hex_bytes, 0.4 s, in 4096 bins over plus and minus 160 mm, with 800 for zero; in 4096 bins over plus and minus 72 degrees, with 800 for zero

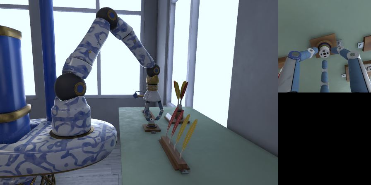R 71 279 924, 0 100 0, 61 0 79, 42, tips 0 -29 147, 25 15 146, -25 15 147. Base. Camera 345, 0 16 99, 100 -2 0

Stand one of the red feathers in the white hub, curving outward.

7767D869E8227FD83BB2A800800800800800800800800800800800800
